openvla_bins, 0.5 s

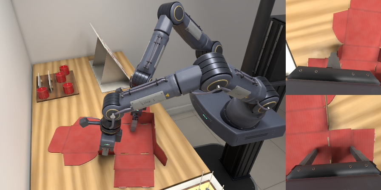R -45 117 1066, -18 81 56, -1 -58 82, 110. L -139 210 845, -21 78 59, -2 -60 80, 0. Base. Camera 726, 0 -82 -58

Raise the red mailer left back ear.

128 128 128 128 128 128 255 127 111 173 144 129 129 0 128 128 128
